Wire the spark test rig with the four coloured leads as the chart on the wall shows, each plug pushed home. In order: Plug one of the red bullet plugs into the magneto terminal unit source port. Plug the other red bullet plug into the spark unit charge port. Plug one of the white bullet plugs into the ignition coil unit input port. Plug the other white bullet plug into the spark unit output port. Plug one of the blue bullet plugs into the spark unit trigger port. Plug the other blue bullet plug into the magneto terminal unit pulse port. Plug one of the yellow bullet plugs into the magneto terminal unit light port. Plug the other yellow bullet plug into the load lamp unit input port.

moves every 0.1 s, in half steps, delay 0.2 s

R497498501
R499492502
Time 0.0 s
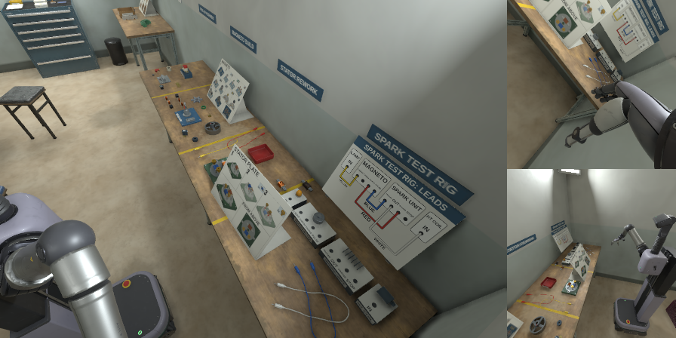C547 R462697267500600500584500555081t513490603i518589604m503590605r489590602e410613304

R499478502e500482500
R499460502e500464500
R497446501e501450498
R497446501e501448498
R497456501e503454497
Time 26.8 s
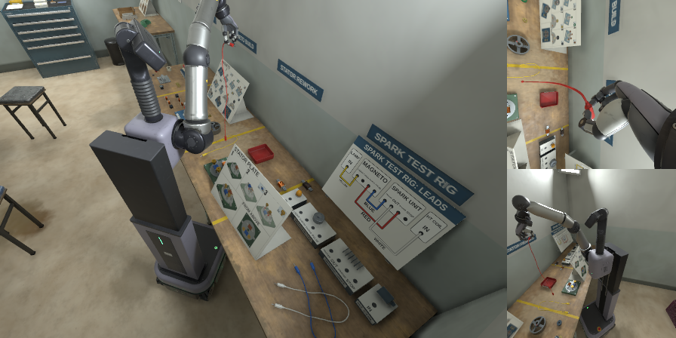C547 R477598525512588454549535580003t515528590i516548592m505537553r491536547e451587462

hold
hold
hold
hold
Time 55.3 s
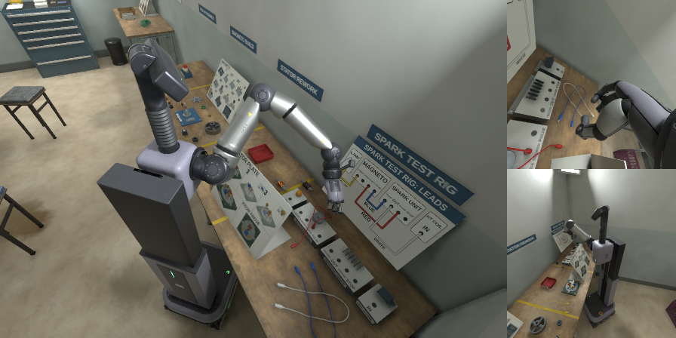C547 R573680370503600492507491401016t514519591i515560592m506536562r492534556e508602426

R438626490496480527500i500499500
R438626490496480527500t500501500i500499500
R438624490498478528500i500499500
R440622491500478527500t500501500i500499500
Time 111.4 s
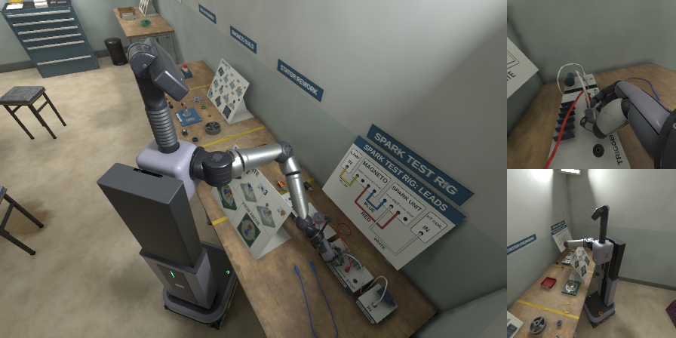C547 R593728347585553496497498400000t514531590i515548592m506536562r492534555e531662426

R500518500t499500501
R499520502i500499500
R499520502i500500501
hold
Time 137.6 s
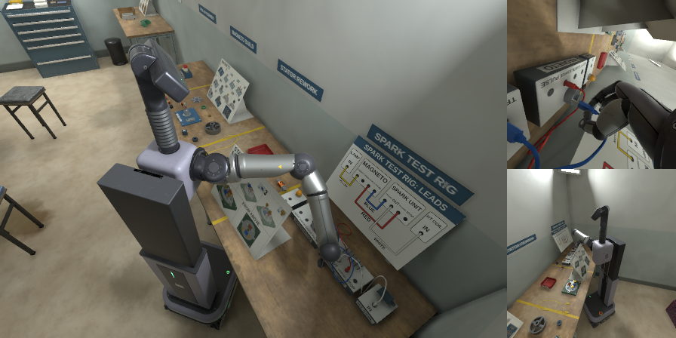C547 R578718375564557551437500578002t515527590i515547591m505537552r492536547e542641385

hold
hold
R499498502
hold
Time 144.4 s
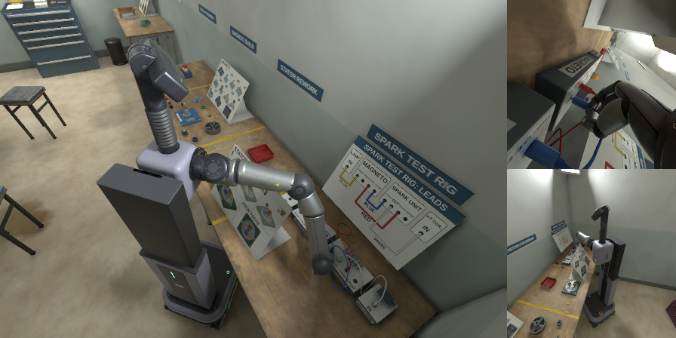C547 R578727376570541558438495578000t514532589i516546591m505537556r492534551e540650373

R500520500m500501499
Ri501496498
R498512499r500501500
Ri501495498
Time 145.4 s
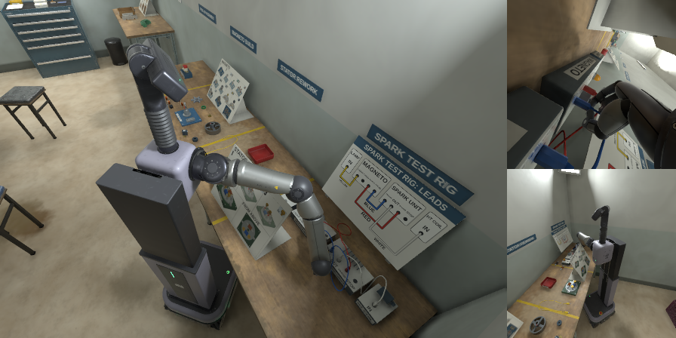C547 R579729376570541558438495578000t511532589i516547591m506538553r491536547e540652371

R498496499t502490502i499510500m500500505
R497490501t501493500m500500505
R494486499t500498499i499502500
R492484498
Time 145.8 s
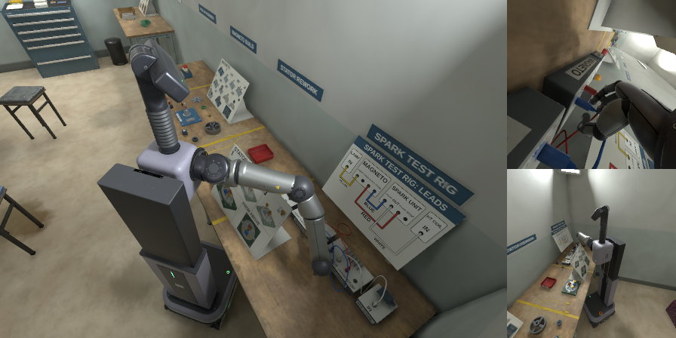C547 R579729375570542558438495578012t514522591i514557591m506537560r492534555e540652372

R490484493
R482478487
R476472482497498501500
R477466484483494503500
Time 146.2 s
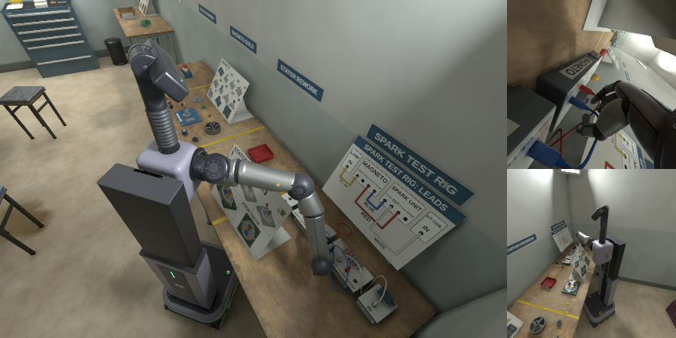C547 R577727374570542558438495578013t514521590i514558591m506537563r492534555e540650373

R480460490469490505500
R479446498452486508500
R470432503442482510500e497430612
R453412519439478511500e482414629
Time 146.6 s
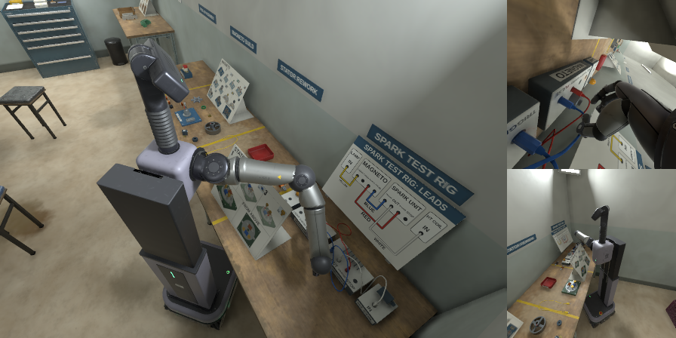C547 R574721372567550555435503576013t514521590i514558591m506537563r492534555e541646378

R437402538446476510500e461398630
R427414569463476507500e447400619
R422434596480474504500e440418606
R424454615499474502500
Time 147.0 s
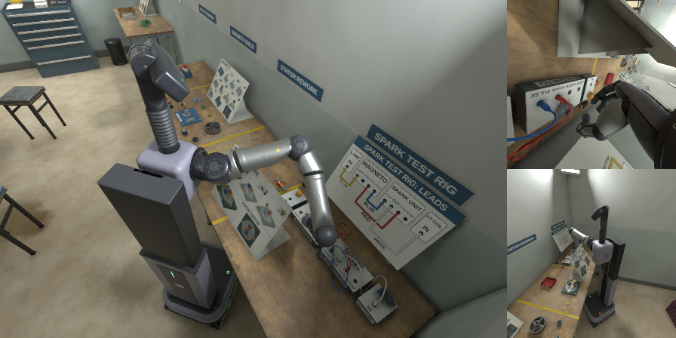C547 R565707375557571542425522563013t514521590i514557591m506537563r492534555e539632400

R425462622508472502500
R426466624514474503500
R426466624521476503500
R426470624525482508500e436438527
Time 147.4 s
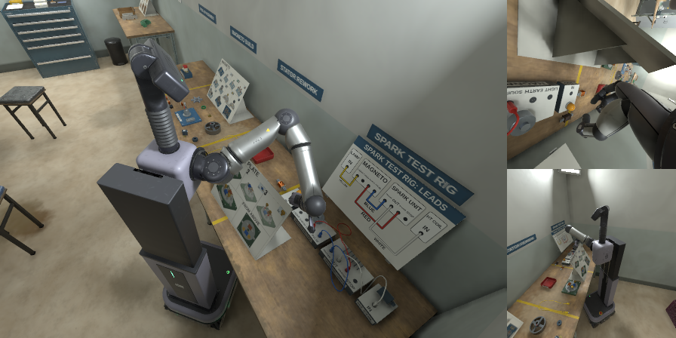C547 R553699394550572548417523551013t514521590i514557591m506537563r492534555e529619417

R427478627529488514500e445440509
R432496627530498521500
R437514630532504526500
R441528631531510533500
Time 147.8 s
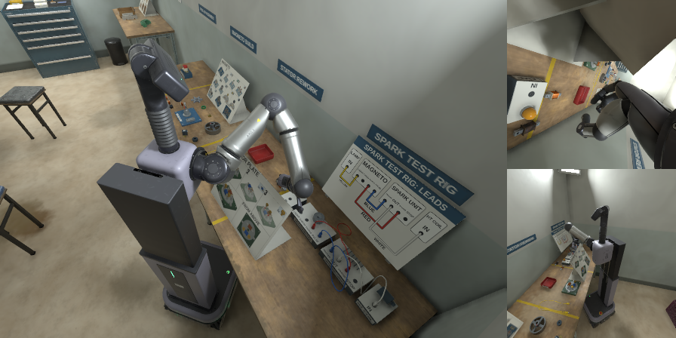C547 R541694417541566563412513545013t514521590i514557591m506537563r492534555e518610425

R442532634528514538500
R440532633522518542500
R436530631517520544500
R432526631509520545500
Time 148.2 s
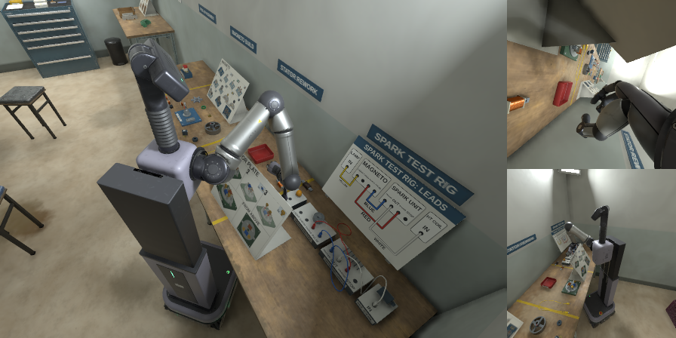C547 R531699440533562571414488550013t514521590i514557591m506537563r492534555e516608426

R428520630502520546500
R424514630494520548500
R420510628487518549500
R415506625479516548500
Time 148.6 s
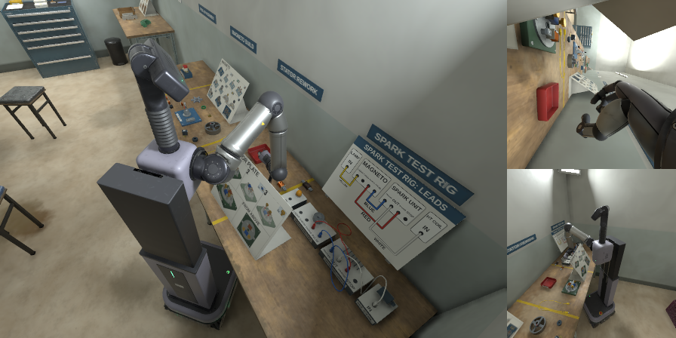C547 R520704462525566571427464559013t514521590i514557591m506537563r492534555e515610428

R411504624473514547500
R405504618464510547500
R401508612460508545500
R397516599455504543500
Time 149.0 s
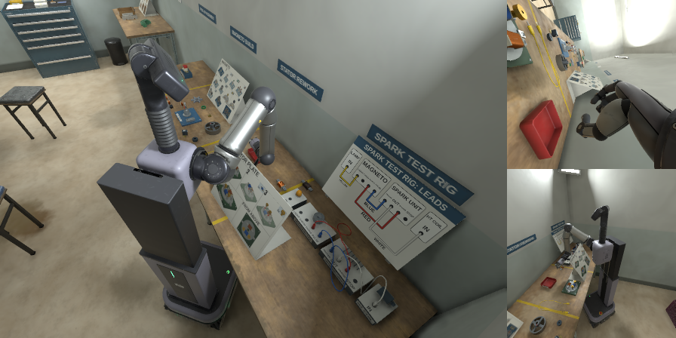C547 R506706483510579560445454570013t514521590i514557591m506537563r492534555e509609433

R396524587452502539500
R394532573452500535500
R392538559452498530500
R391542545454496527500
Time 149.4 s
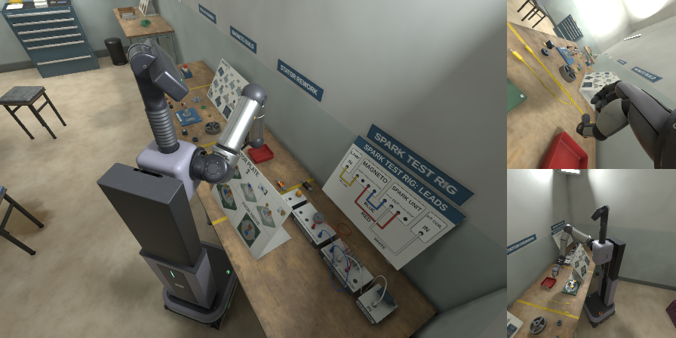C547 R488710500489592537457462582013t514521590i514557591m506537563r492534555e502609439

R393546537457492524500
R396550532463490522500
R398554526466486519500
R402558519469482518500
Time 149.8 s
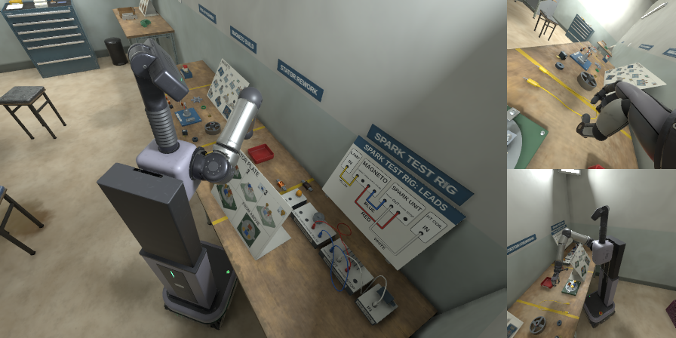C547 R469718507473596510459479589013t514521590i514557591m506537563r492534555e499616446

R404562514472478516500
R412564506474476512500
R424564501476474508500
R439558497478476505500
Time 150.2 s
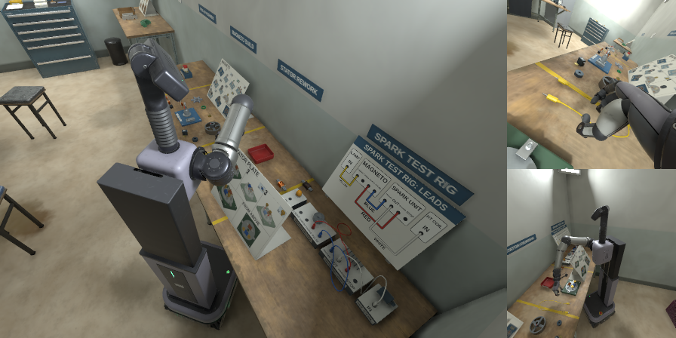C547 R452728511463592490451490587013t514521590i514557591m506537563r492534555e491628454

R452548494481480502500
R471530495488486501500
hold
R495502497
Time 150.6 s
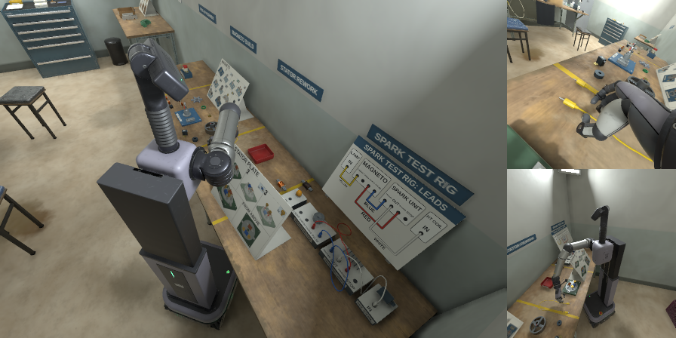C547 R442738510463589473439499580013t514521590i514557591m506537563r492534555e478641460

hold
hold
hold
hold
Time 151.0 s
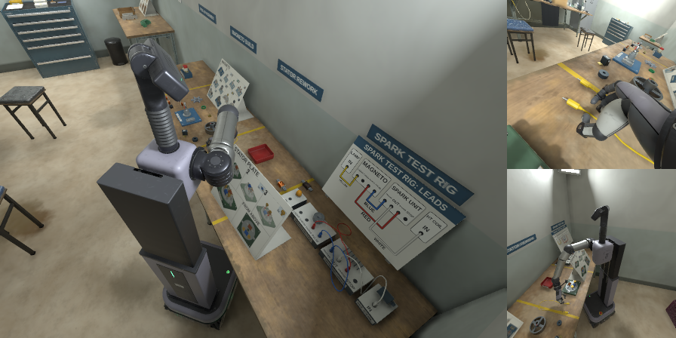C547 R441739510463588471438500578013t514521590i514557591m506537563r492534555e476644460

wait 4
R499498497
hold
hold
hold
R484512497
R469524496e493522501
R461532492e501532503
R468534493501498498500e500530500
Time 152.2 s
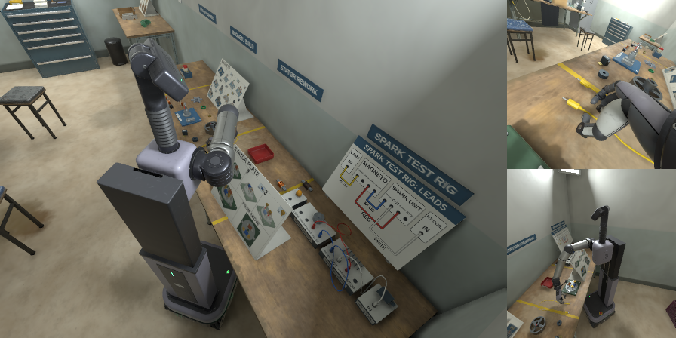C547 R441739510463588471438500578013t514521590i514557591m506537563r492534555e476644460

R478532491e499530502
R485528490
R491518491500500500500
R495508496
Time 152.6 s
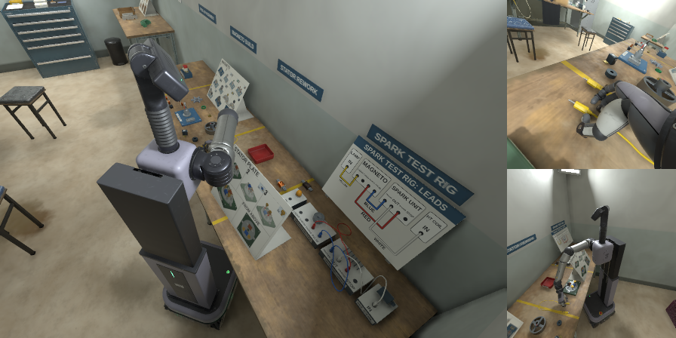C547 R435745509464589471437500578013t514521590i514557591m506537563r492534555e476649461

hold
hold
Rt500504501i500496501
hold
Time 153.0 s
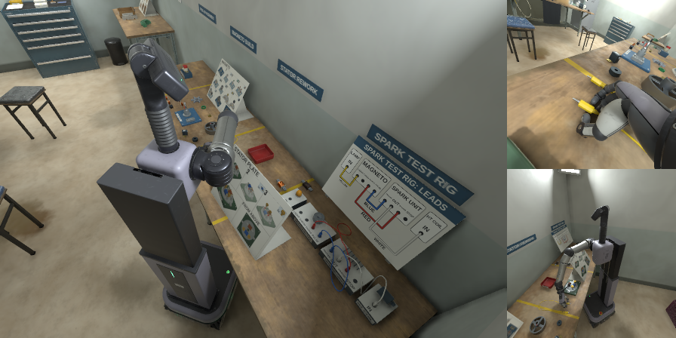C547 R434747508464588471437500578013t514521590i514557591m506537563r492534555e475651461

Rt500504500i500495500
Rt500503500i501495500
Ri501495500
Rt500502500i501495500
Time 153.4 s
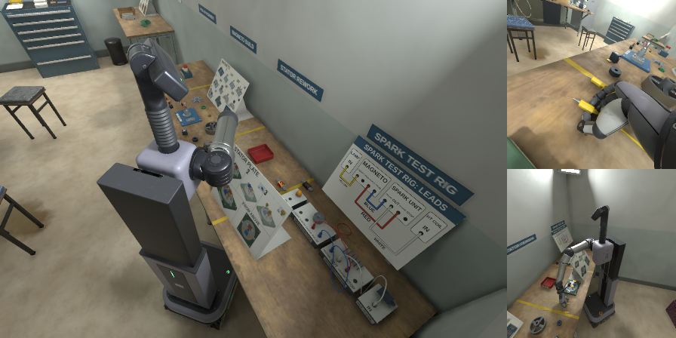C547 R434747508464588471437500578007t515525590i515553592m506537563r492534555e475651461

Rt500502500i501495500
Rt500501499i500497498
Rt500507496i501493495m500500498r500500498
Rt501513493i502488492m500500497
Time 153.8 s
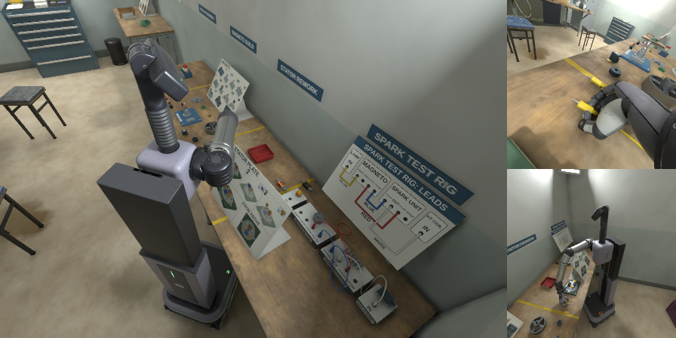C547 R434747508464588471437500578004t515526591i516548592m506537563r492534555e475651461

Rt501510496i502491495r500500497
Rt501504499i501496498m500500497
Ri500496498m500500497r500500498
Rr500500498
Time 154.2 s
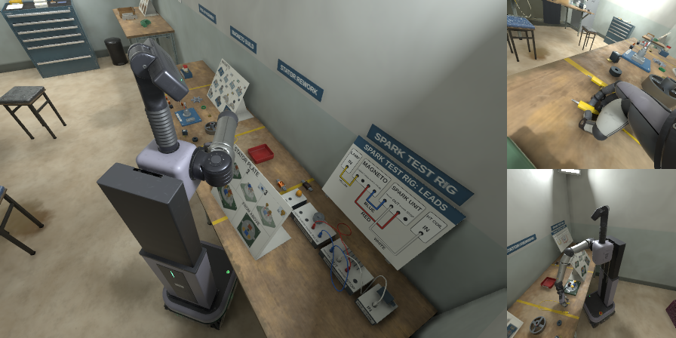C547 R434748508464588471437500578002t515527589i517547591m506537560r492534553e475651461

Rt501507498i501493497m500500497r500500498
hold
Ri501493497m500500497r500500498
hold
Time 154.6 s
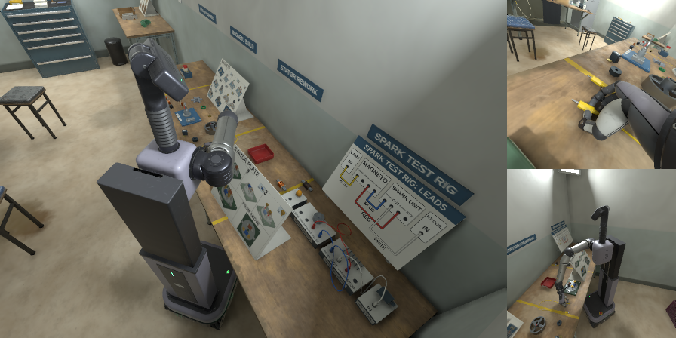C547 R434748508464588471437500578002t515527590i516548591m506537556r492534550e475651461

hold
Rm500501499r500501499
hold
hold
R504468502498512504500r499501499
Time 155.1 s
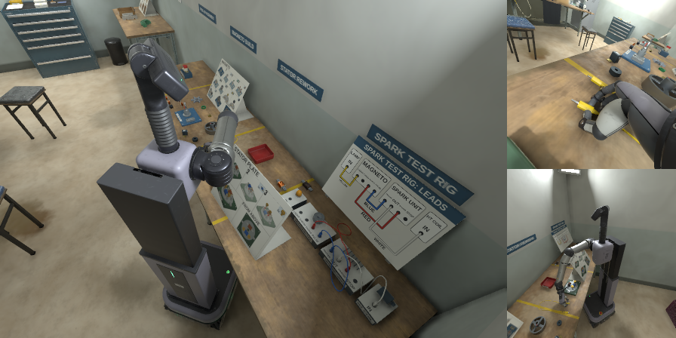C547 R434748508464588471437500578003t515527590i516548592m506537553r492535548e475651461

R509434504498526508500
R523398516500538509500
R535380524503544508500e564398478
R548370534506548505500t501508496i501491495m500500499
R559370540507550503500t501510495i501490494
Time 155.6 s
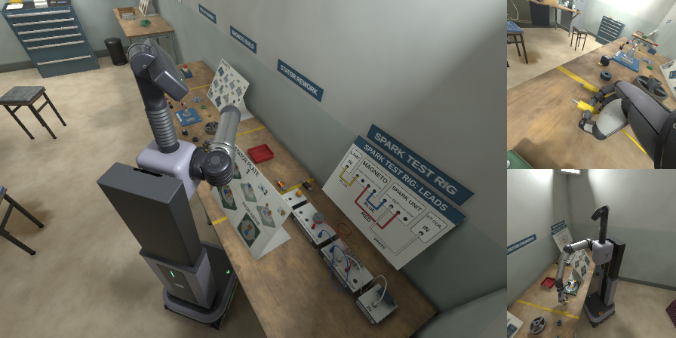C547 R435739509458587475447499585003t515527590i516548592m506538553r491536547e480642460

R566370543509548500500t501512494i501489493
R569372545510546498500t502513494i502487492
R570374543510544494500t502514493i502486491
R573376542509542491500t502515493
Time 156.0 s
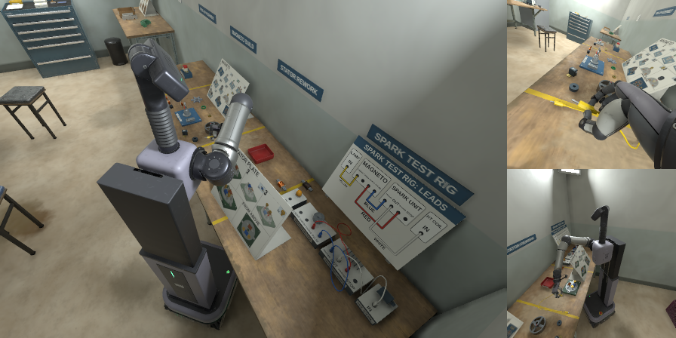C547 R445717516451587492474494596002t515528590i516547591m506538552r491536547e491625453

R575376538509542486500t502511495i502490494r500501499
R577376538509542482500t501506498i501494497
R580376532509544478500
R580376528509544473500t501508497i501492496
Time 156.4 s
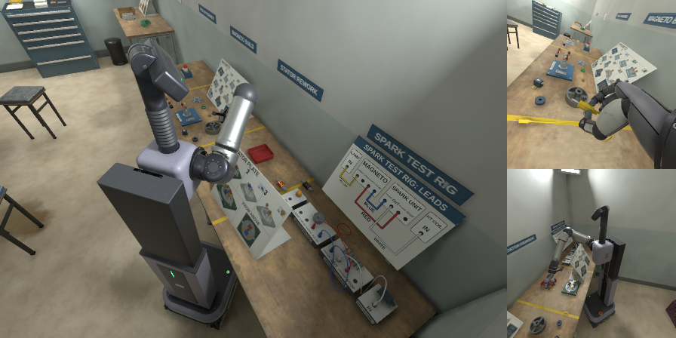C547 R458695524455589510500489599002t515528590i516547591m506538552r491536547e494610444

R584378519507546468500t502510495i502490494
R587380513504546464500t502512494i503489493
R592382502500548462500t502513494i503488492
R597388492499552462500t502514493i503486491
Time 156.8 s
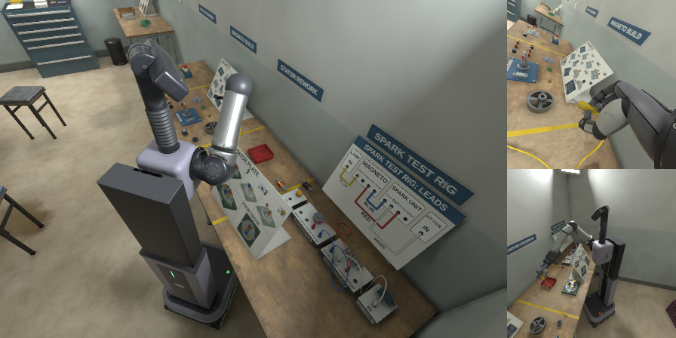C547 R473675530473594523523483596002t515527590i515547592m506538552r491537546e487598434

R600394477494554462500t501515493
R601400467489556459500
R600412449482558460500
R601426433477560460500e469488485
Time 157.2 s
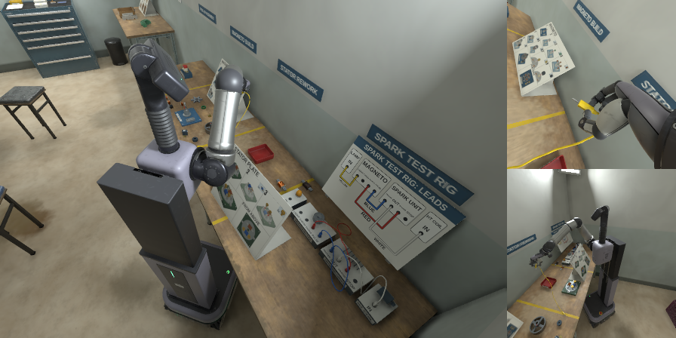C547 R491655529502596526546476585002t515528590i516547591m506538552r491537546e481591427

R599450415471560464500
R594470399467560468500
R588490387462560473500
R581502379459558475500
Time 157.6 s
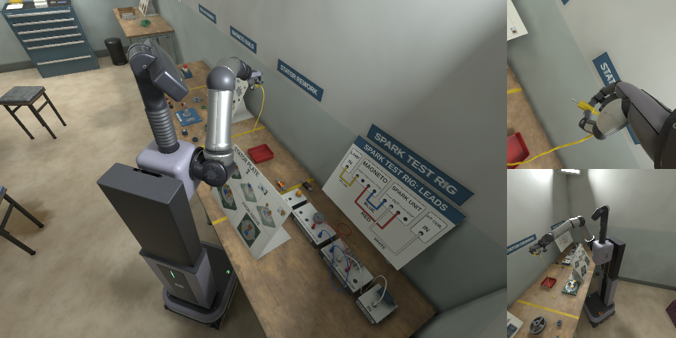C547 R510642517530595508567473569002t515528590i516547591m506538552r491537546e476588424

R575510377457556479500
R571514372458554482500e497504505
R565516369460552485500e503502504
R565518367461550488500e508502502
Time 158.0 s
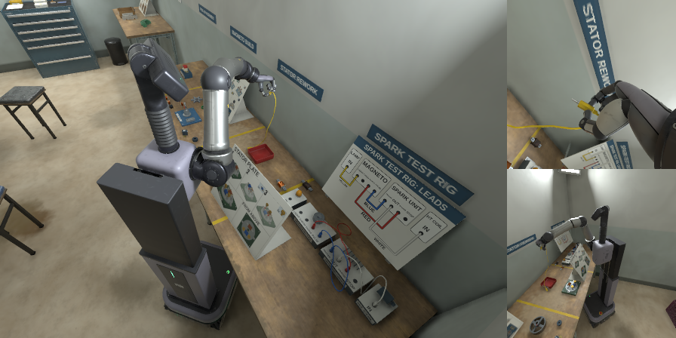C547 R524641496540588475584476548002t515528590i516547591m506538552r491537546e472588423

R561520365462548491500e508500502
R557524363464546491500e513500502
R556532362467542495500e520500501
R555542364470540499500e527504504
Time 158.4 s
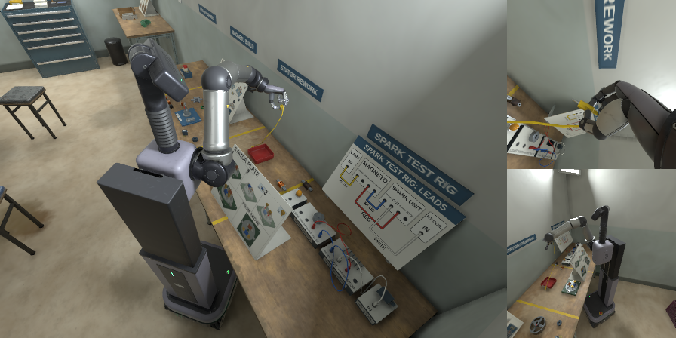C547 R535643472533576445594478526002t515528590i516547591m506538552r491537546e473588423

R555554369472538502500e536508509
R553564372473534505500e545512513
R551572376475530506500e554516517
R548580379479528507500e561520521
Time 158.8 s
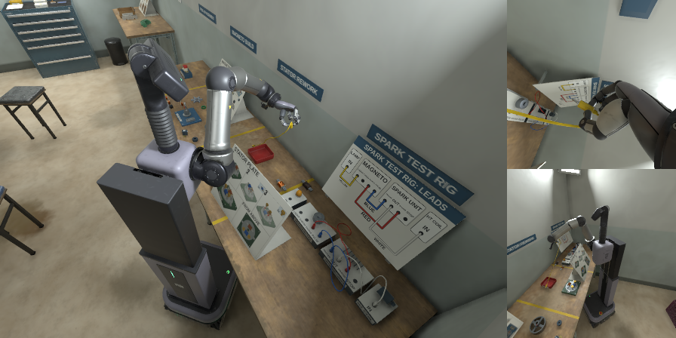C547 R544650448518564425598480506002t515528590i516547591m506538552r491537546e477588423

R545586384480526508500e566528525
R541594389482524509500e571538528
R537602396485520508500e576548530
R533610405487516509500e580558532
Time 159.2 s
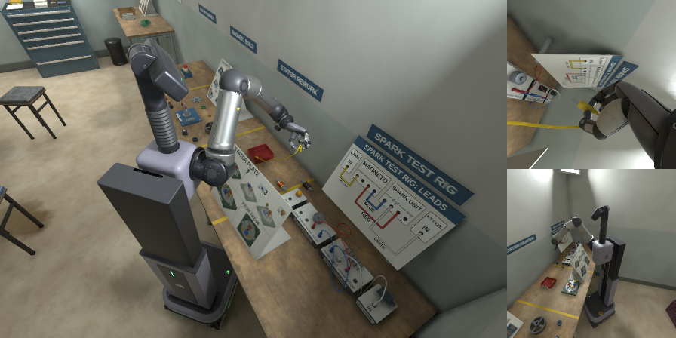C547 R552663426501554416598484491002t515528590i516547591m506538552r491537546e487592426

R529622418491512509500e583570536
R522632433495508511500e583582536
R517638451502506510500e577590533
R512640461504502511500e568594529
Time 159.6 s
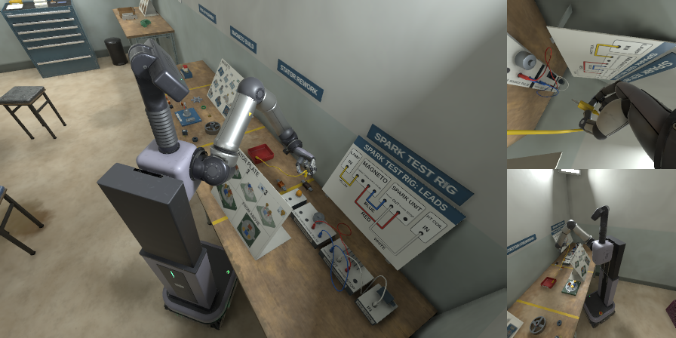C547 R558682409488546412598489481002t515528590i516547591m506538552r491537546e501601432

R509632473507500508500t503515493e558592523
R504618482507498508500e548584516
R500598491510498507500
R498578495509498504500
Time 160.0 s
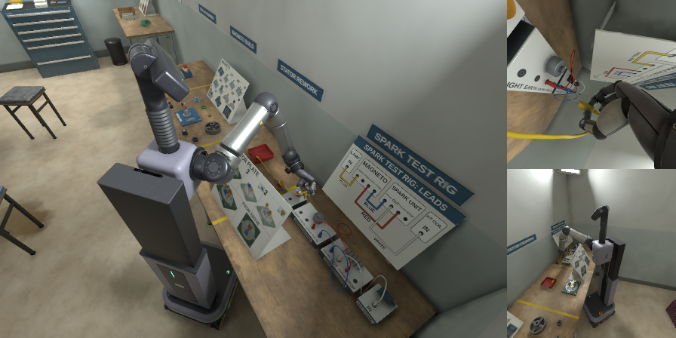C547 R560706401483546413598495479002t515528590i516547591m506538552r491537546e513617437

R497548496
hold
R498506499t502513493i502487492
Rt502508496i502491495
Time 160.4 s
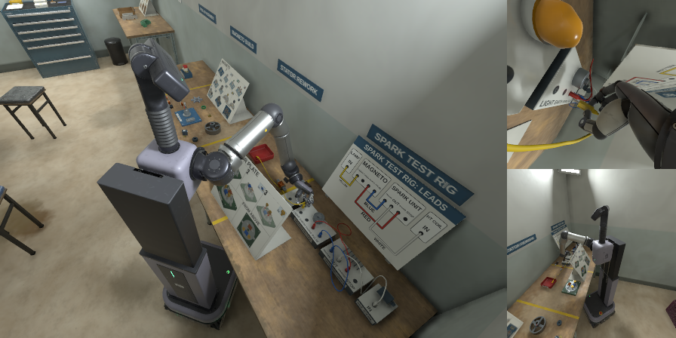C547 R561721400482549415598499479002t515528590i516547591m506538552r491537546e518628439

Rt502506497i501493496
hold
hold
hold
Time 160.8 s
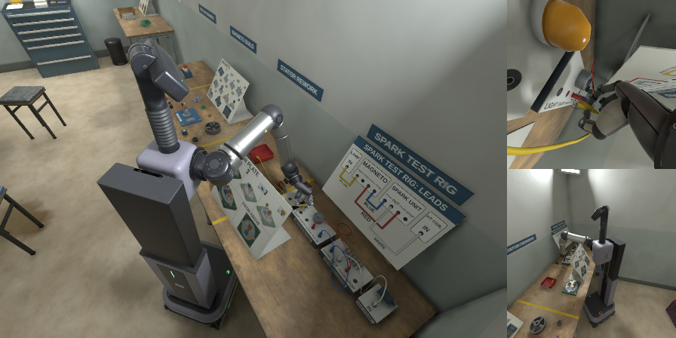C547 R561722400483550415598499480002t516527590i518547592m506538552r491537546e518629439

hold
hold
hold
R497496501
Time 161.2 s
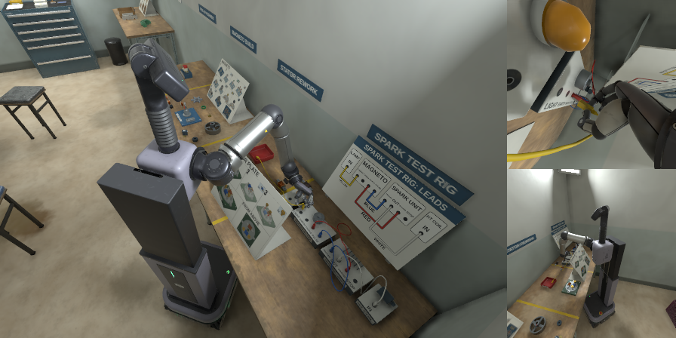C547 R561722400483550415598499480003t517527590i516547592m506538552r491537546e518629439

hold
hold
R497498501
hold
hold
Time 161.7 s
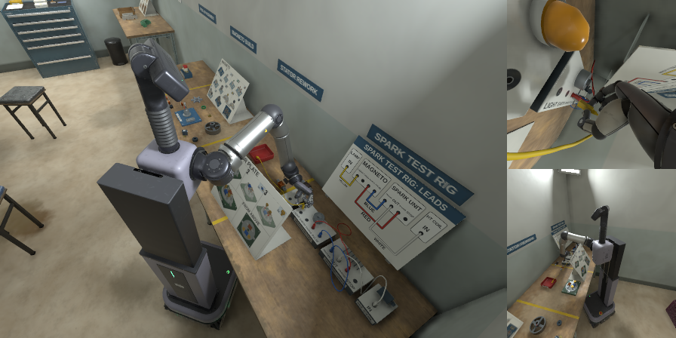C547 R561722400483550415598499480003t517527590i516547592m506538552r491537546e518628439

R497462501t499507497
R496426503
R492396507e471412473
R487388514499500497500e463410471
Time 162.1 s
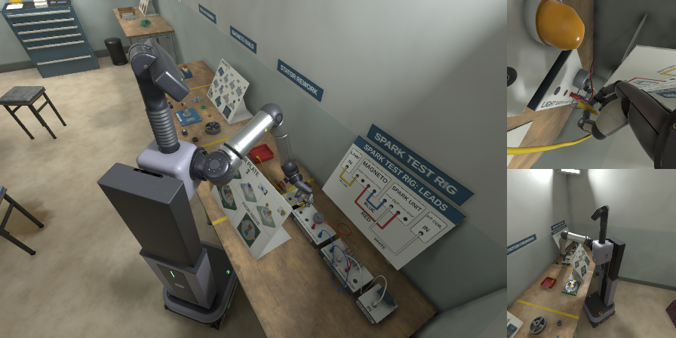C547 R561719401483550415598499480003t516527590i516547592m506538552r491537546e518627439

R479386525498500495500t501509496i502491494e453414473
R472388540496500494500t501511495i502489493e443422479
R465390550495500491500t501512494i500488492e436430480
R460390556495500491500t502514493i499487491e433438483
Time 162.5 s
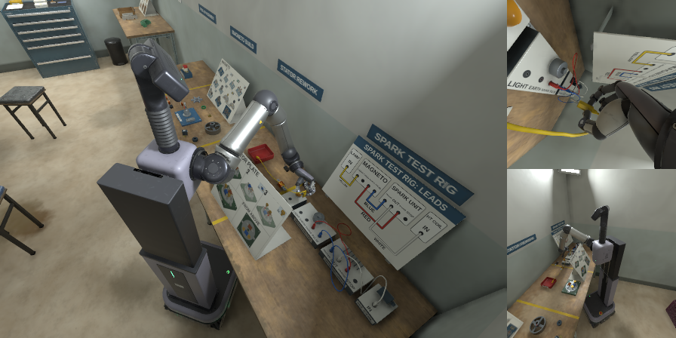C547 R559700404484550415598498480002t515527590i519547591m506538552r491537546e511612434

R459392558496500489500t503515493i502486491e433444483
R459392558496500489500e433452483
R460394559496500489500e435458482
R460392559496500489500i503486491e435464482
